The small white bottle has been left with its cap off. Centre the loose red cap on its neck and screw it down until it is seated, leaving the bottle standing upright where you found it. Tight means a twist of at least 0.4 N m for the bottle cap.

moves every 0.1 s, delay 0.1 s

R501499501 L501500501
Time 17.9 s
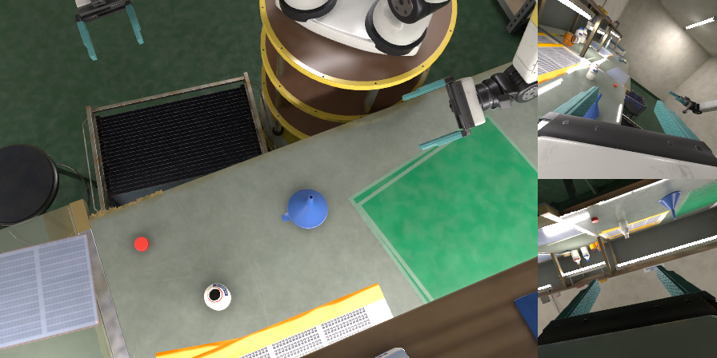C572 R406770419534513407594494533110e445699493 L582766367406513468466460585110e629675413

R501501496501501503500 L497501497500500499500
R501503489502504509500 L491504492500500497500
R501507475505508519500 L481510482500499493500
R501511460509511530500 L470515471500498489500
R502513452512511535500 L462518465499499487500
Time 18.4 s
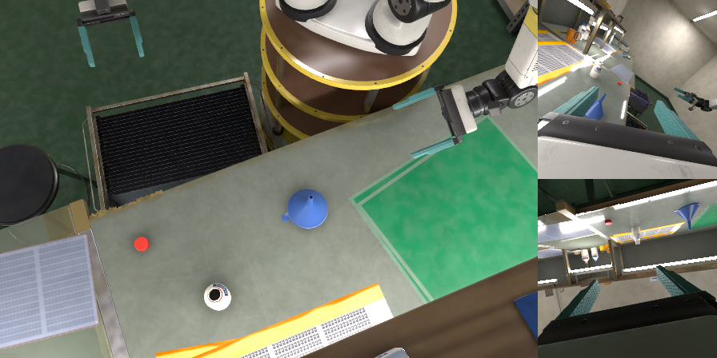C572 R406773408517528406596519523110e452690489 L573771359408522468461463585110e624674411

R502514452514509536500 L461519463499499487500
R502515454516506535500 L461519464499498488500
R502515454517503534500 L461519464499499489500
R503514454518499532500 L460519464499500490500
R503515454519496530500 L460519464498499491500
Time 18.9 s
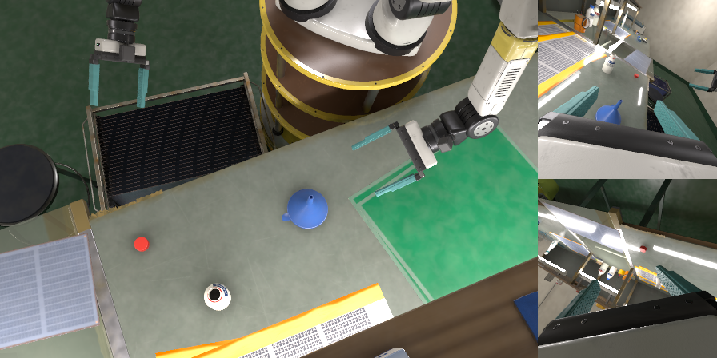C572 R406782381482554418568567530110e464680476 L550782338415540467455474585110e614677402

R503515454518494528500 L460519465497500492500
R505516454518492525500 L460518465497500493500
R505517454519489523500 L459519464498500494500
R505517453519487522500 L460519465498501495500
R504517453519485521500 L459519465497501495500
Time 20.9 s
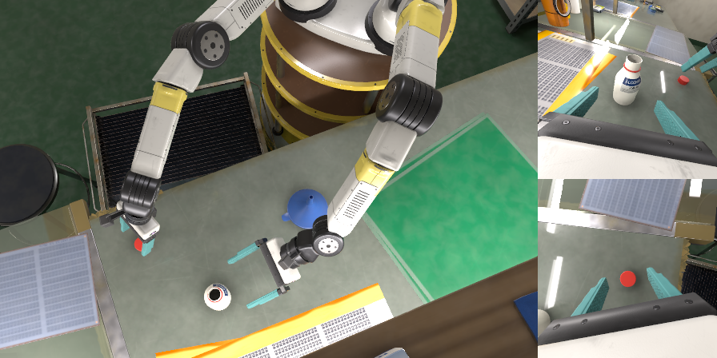C572 R410827311474594476433500574076e461745408 L479822282422553466460500592110e570728361

hold
hold
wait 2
R502497503 L501498502
hold
hold
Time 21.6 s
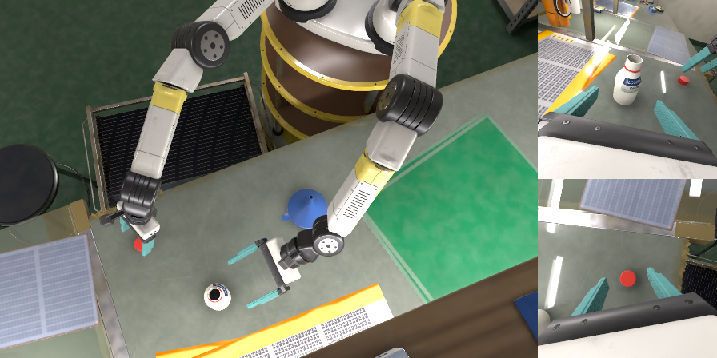C572 R410827312474594477433500574076e461744408 L479822282422553466460500591110e570728361

hold
R501507500 L492506496
R502515499 L481514490
R502521499 L474520488500500499500
R501521500 L472519487
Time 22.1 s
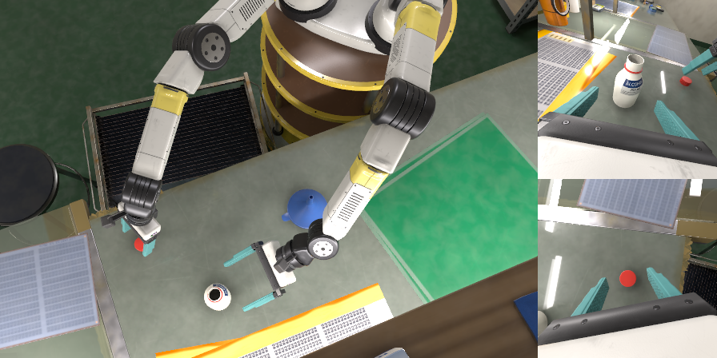C572 R410830311474594477433500574076e461747407 L475826280422553466460500592110e566734361

R501519501 L475516489
R502515502500500501460 L481513492499499500460
R501508502500500501460 L488508495499499500460
R501504502500500500460 L493504498500500500460
R502502502 L497500500
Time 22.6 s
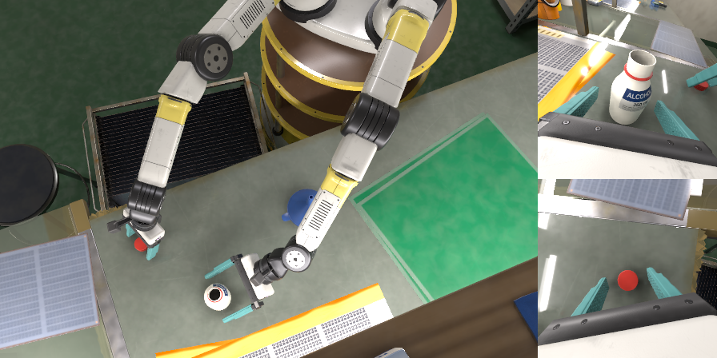C572 R410840311474594477433500574076e463754406 L463834274423554466460500592110e554751362

R502500502500500500471 L500499502500500501460
L501498502499500501471
hold
hold
hold
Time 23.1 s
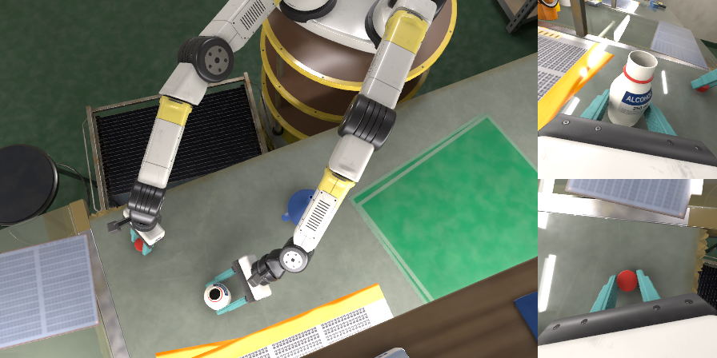C572 R410841311474594477433500574037e463755405 L462835274422553466460500592063e553752362

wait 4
L503500501
hold
hold
hold
R502490502 L501494505
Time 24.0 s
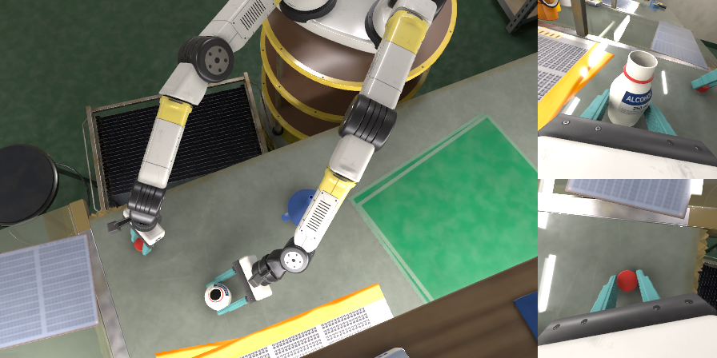C572 R410841311474594477433500574037e463755405 L462835273422553466460500592063e553752362

R503479503 L502487511
R509464506 L502482526500499500500
R516454509 L502483541e518459500
R522451512500499500500e499450513 L502486550e518463502
R527456515500498500500 L502492553e509468506
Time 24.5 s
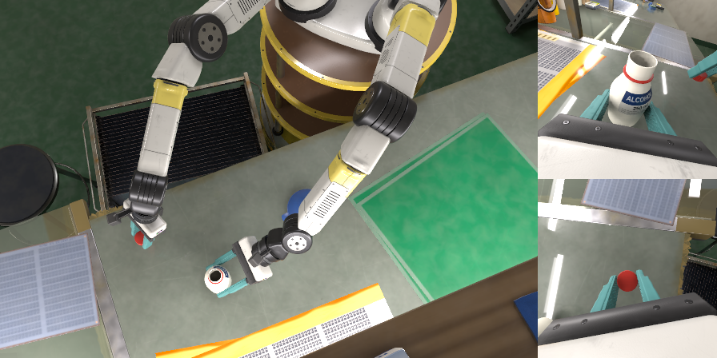C572 R415824313473593476433500574037e460740410 L462828286423553465459501591063e560738362

R533460517500497499500 L501496554e495470512
R536465519501496499500 L500499553e485473516
R540470520501495499500 L500501551e481477517
R543474521501495500500 L502503550e480481517
R545480522500495500500 L502506550e480486517
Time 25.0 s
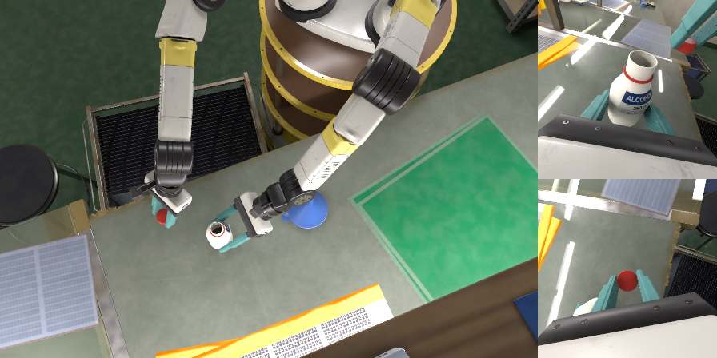C572 R434805323475593475428500569037e462712421 L463827315423553465459500591063e557719369

R547487522500494499500 L502509548e480492515
R548496523501494499500 L501511538e482499510
R547504523501495499500 L501513528
R538511518500496500500 L501512517
R528514513500496500500 L501509508
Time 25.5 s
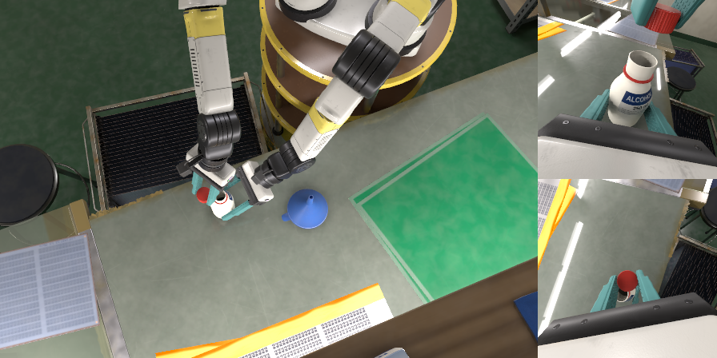C572 R459802335478594472421500562037e470695430 L464833336423553465459500591063e547715377

R517512509
R509508505 L501501501
R505504502500499499500
R502501501
R501499501500500500500
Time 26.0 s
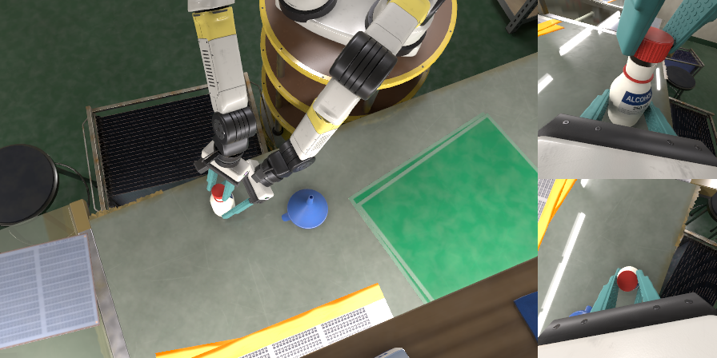C572 R466807338480594472419500559037e472693430 L464835337423553465459500591063e545717377

R501499501
hold
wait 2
R500499500
R500500500
R500500500
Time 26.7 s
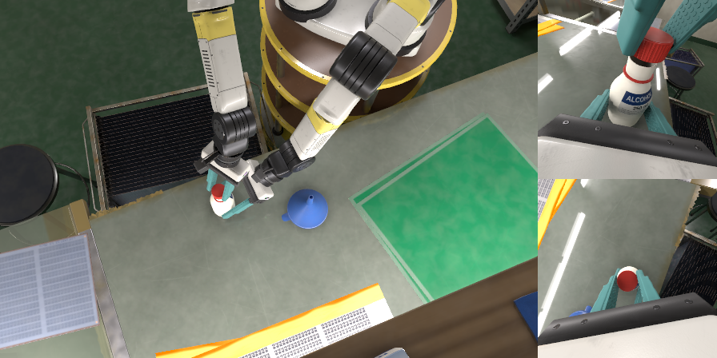C572 R466807338480594472419500559037e472693430 L464835337423553465459500591063e545717377

hold
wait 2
R502500501
R503502501
R503503501
R501502501
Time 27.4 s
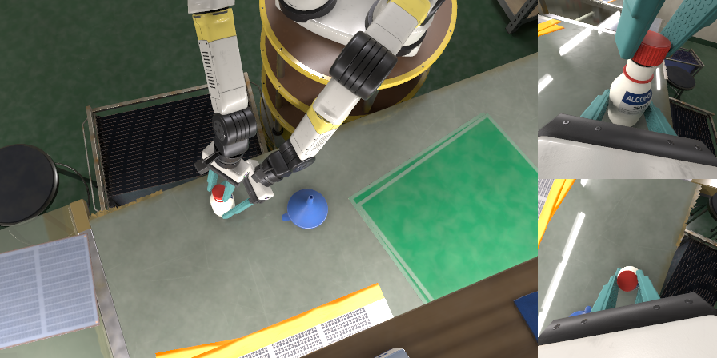C572 R466808338479594472419500559037e472694429 L464835337423553465459500591063e545717377

R501503501
R501504501
hold
hold
hold
R501503500
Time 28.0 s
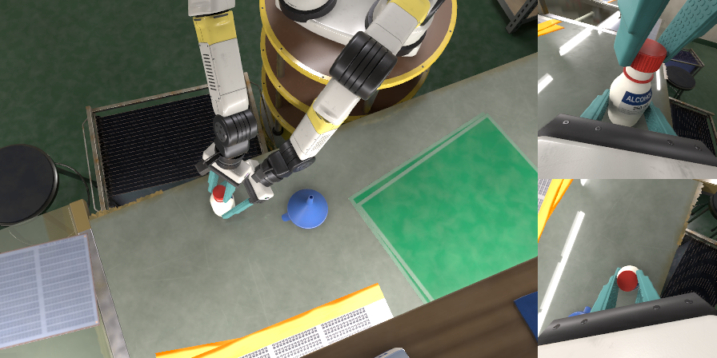C572 R466810338479594472419500559037e472694428 L464835337423553465459500591063e545717377

R501506500
R500505501
R500502501500502500500
R501501501500511500500
R501501501500523500500
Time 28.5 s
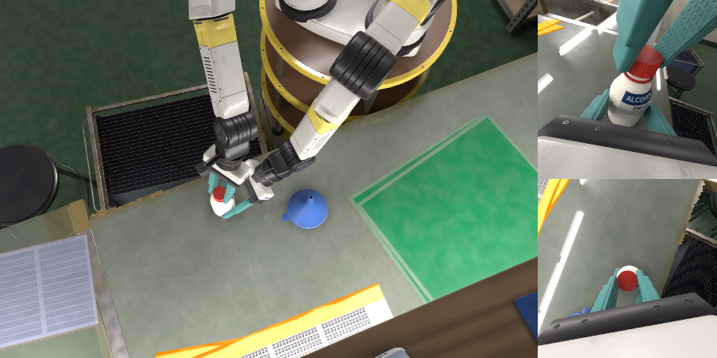C572 R466812337478594473422500562037e474695426 L464835337423553465459500591063e546717377

R500501501500536500500
R500501502500545500500
R501501502499549500500
R501501502499550500500e521519471
R501501502500549500500
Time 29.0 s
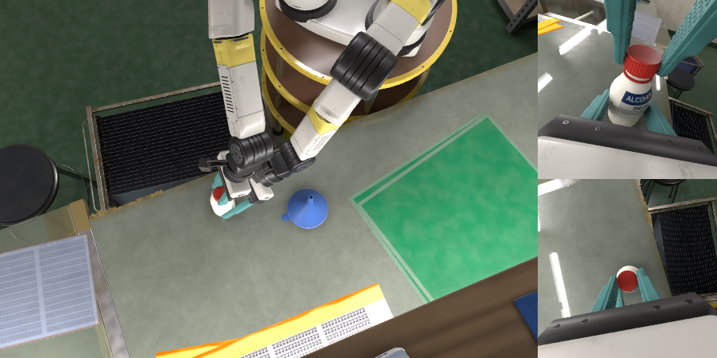C572 R466812338466594492478500598037e483699416 L464835337423553466459500591063e546717377

R501501501499549500500 L500501501
R502501501499549501500
R502501501500549501500
R502501501499549501500
R502501501499549501500e487538486
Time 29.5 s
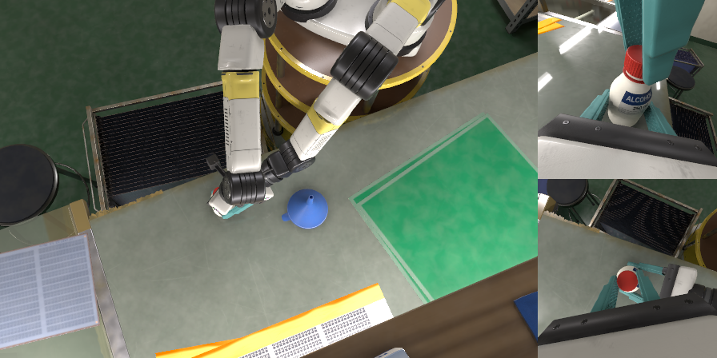C572 R466812338476594526573500568037e488716402 L464835337423554466459499591063e546716377

R502501500499549500500e478541491
R502501500499550500500e478538495
R502501500499550501500e480531499
R502501500499549501500e477524504
R501501500499549500500e473517510
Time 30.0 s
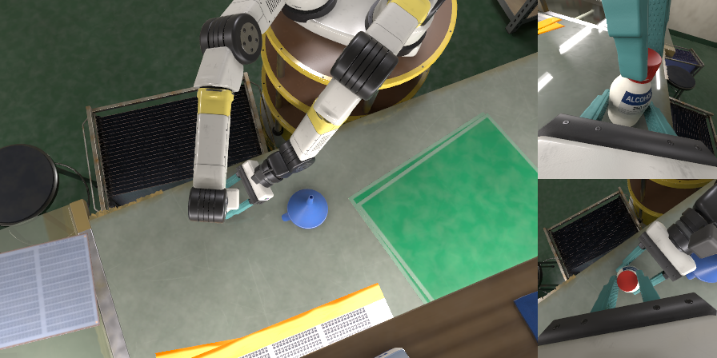C572 R467812338503594535599500489037e478730400 L464835337423554466459499591063e546716377

R501501500500550500500e469509516
R501501500500550500500e466503523 L501501503
R500501500500550501500e464500528
R500501500500550501500e467494531
R500501500500549500500e470491533
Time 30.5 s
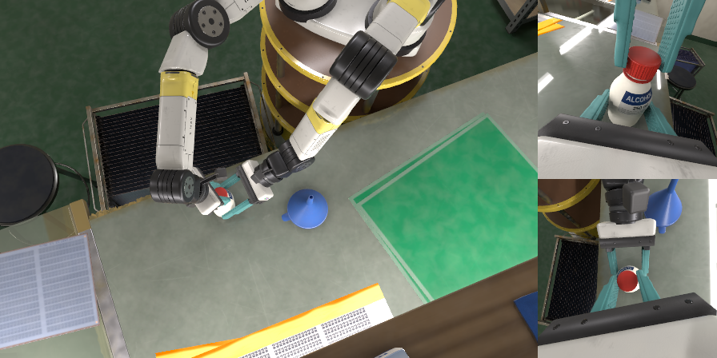C572 R468812338530594517549500413037e460731413 L464835337423554465459500591063e546716377

R499501500500548500500e477487532
R499501500500546500500e482487529 L501501502
R499501500501540500500e489487523
R499501500501534500500e497484515
R500501500500527500500e501484510
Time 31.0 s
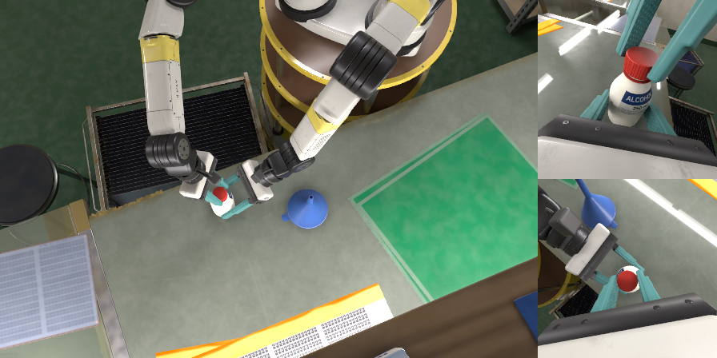C572 R468813338533594488466500406037e448722431 L464835337423553466460501592063e546716377

R500501501500522500500
R500501500501517500500
R500501500501513500500
R500501501500509500500
hold
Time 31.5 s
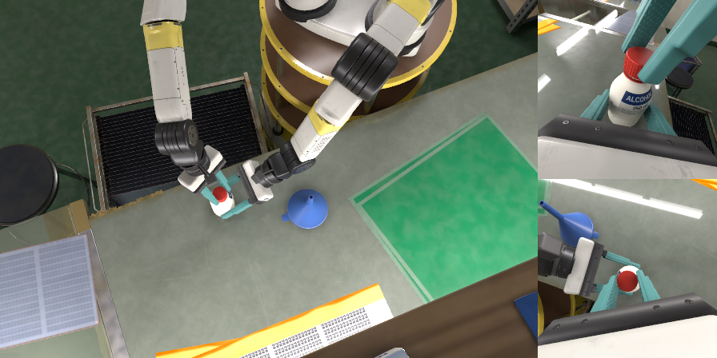C572 R467813338527594478436500423037e449715435 L464835337422553467462500592063e547717376

hold
hold
R500501500501503500533
hold
hold
hold
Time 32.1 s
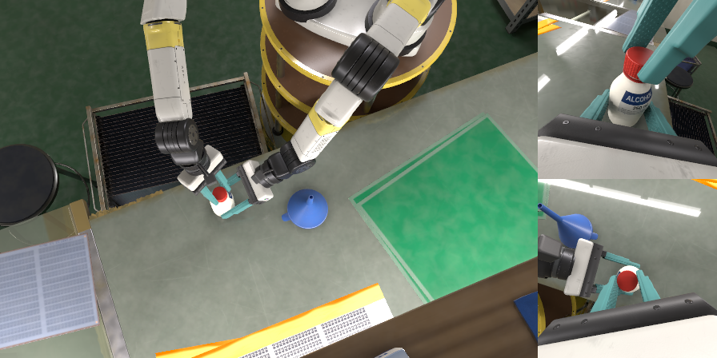C572 R467813338527594478435500424037e449715435 L464835337422553467462500592063e547717376

hold
R501500501500503500500
hold
hold
R500495501
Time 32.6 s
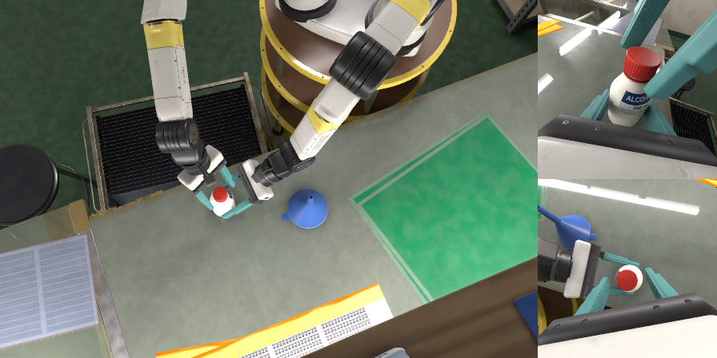C572 R467813338526594477433500426070e449714435 L464835337423553465459500591062e545717377

R497487503
R492476508 L501498500
R487465515e493491520 L501493497
R484461520e491491525 L500487487
R481464522e495489523 L500483473
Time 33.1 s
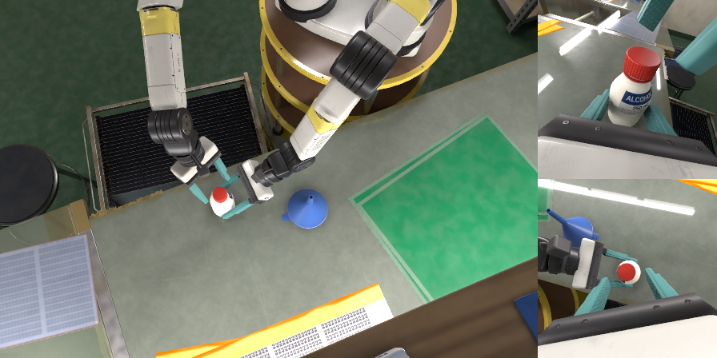C572 R463803341526594477433500426070e448710441 L464834336423553465459500591062e546716377

R485473518e498491517 L500484463
R490484512e498496510 L501489458
R495492507 L501493457
R499497504 L500494458
L500496459
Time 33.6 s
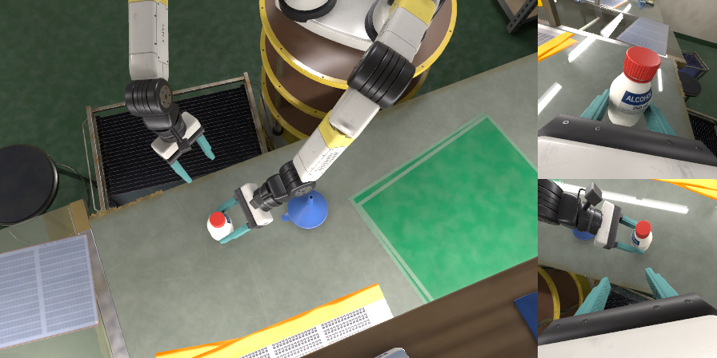C572 R456791349526594477433500426070e447704451 L463827314423553466459500591062e557720369

L501498458
L501500458
L501502458
L501504458e495535492
L501507458
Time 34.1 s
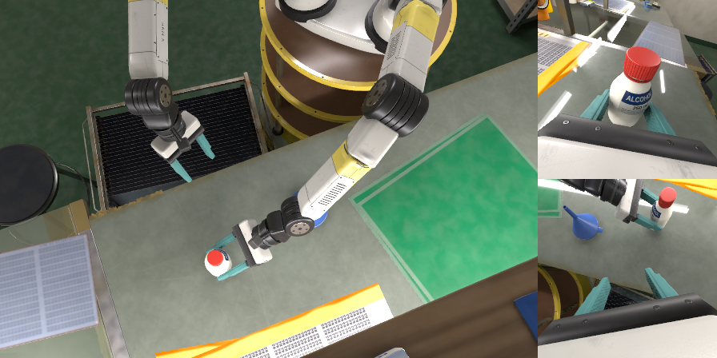C572 R456791350526594477433500426070e447704451 L462827292423554466459500591062e564733362

L499509465
L499511474
L499511485
L500509494
L500505499500500500533
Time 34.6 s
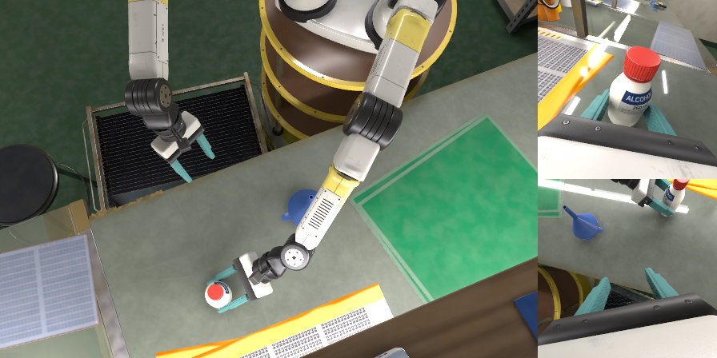C572 R456791349526594477433500426070e447704451 L462833274423554466459500591062e555750362

hold
hold
hold
hold
L501499502
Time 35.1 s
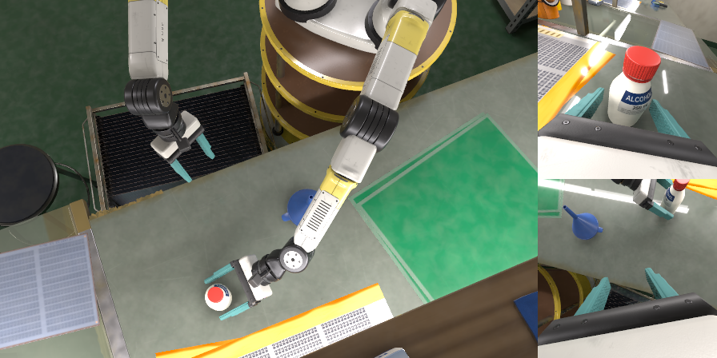C572 R456791350526594477433500426070e447704451 L462835273423554466459500591096e554753362

hold
hold
L507495504
L515490507
L526482511
L534477516
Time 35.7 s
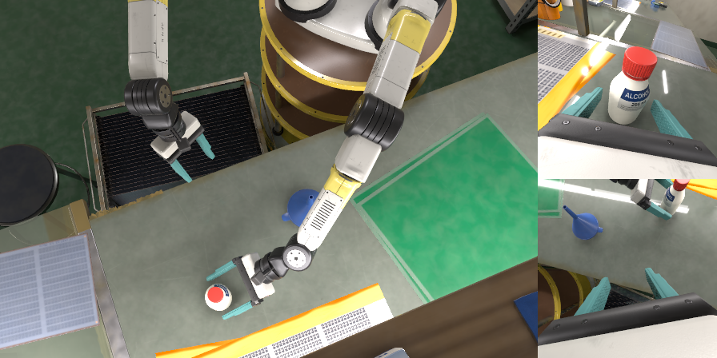C572 R456791349526594477433500426070e447704451 L465833275423554465459500591095e558748361

L535476517
L531479515
L522484511
L514490508
L507496505
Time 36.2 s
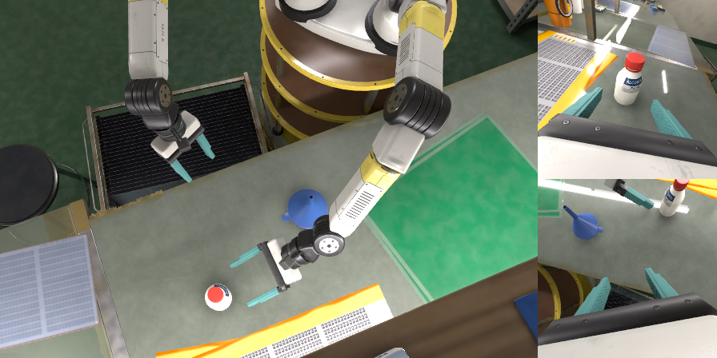C572 R456791350526594477433500426070e447705451 L481822282423553465459500591095e574729360

hold
R500499501
hold
L501499501
hold
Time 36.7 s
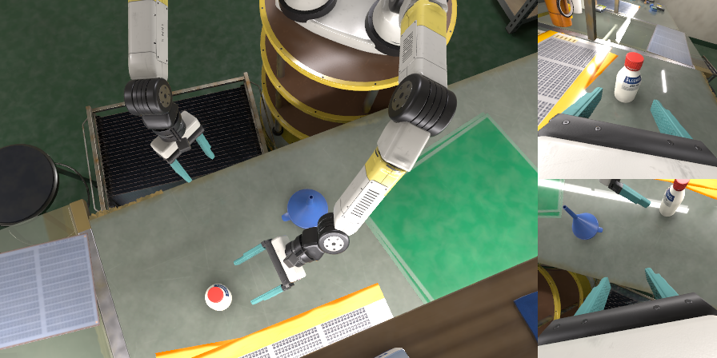C572 R456791349526594477433500426070e447705451 L482821283423554466459500591095e576727360

hold
hold
hold
hold
hold
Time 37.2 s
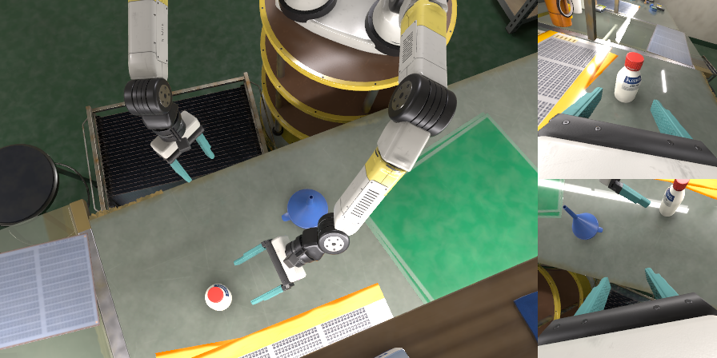C572 R456791349526594477433500426070e447705451 L482821283423554466459500591095e576727360

done
